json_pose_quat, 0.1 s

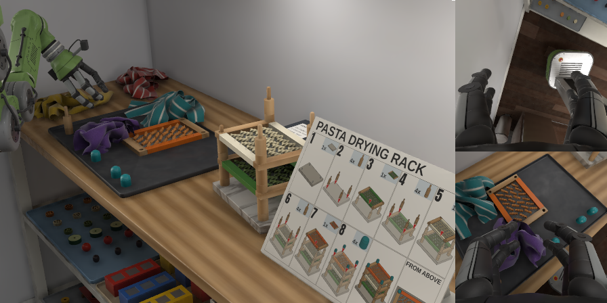R 536 -39 158, 32 -53 -78, -85 -53 1, 42, tips 18 -29 147, 18 29 147, -18 29 147, -18 -29 147. L 246 438 68, 0 0 -100, 0 -100 0, 126, tips 18 74 147, 18 -74 147, -18 -74 147, -18 74 147. Base. Camera -744 -1438 803, 73 55 -41, 58 -81 -5
{"right": {"position": [0.536, -0.039, 0.158], "rotation": [0.163, 0.828, -0.456, 0.285], "gripper": 0.042, "thumb": [0.018, -0.029, 0.147], "index": [0.018, 0.029, 0.147], "middle": [-0.018, 0.029, 0.147], "ring": [-0.018, -0.029, 0.147]}, "left": {"position": [0.246, 0.438, 0.068], "rotation": [0.000, 1.000, 0.000, -0.001], "gripper": 0.126, "thumb": [0.018, 0.074, 0.147], "index": [0.018, -0.074, 0.147], "middle": [-0.018, -0.074, 0.147], "ring": [-0.018, 0.074, 0.147]}, "base": [0.000, 0.000, 0.000]}

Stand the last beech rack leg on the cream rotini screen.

{"right": {"position": [0.548, 0.013, 0.145], "rotation": [0.156, 0.831, -0.451, 0.285], "ring": [-0.018, -0.029, 0.146]}}
